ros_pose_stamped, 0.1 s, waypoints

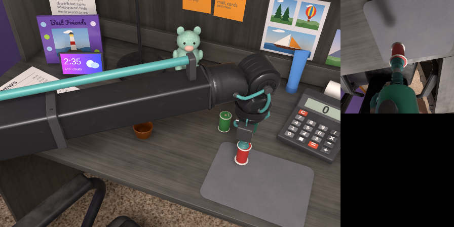R 632 -773 118, 0 0 -100, 0 -100 0, 0. Camera 62 -827 738, 67 27 -69, 38 -93 0
pose: {position: {x: 0.6317, y: -0.7730, z: 0.1180}, orientation: {x: -1.000, y: 0.000, z: 0.000, w: 0.001}}
gripper: {position: 0.0000}

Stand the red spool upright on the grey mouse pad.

pose: {position: {x: 0.6268, y: -0.7988, z: 0.0853}, orientation: {x: -1.000, y: 0.000, z: 0.000, w: 0.000}}
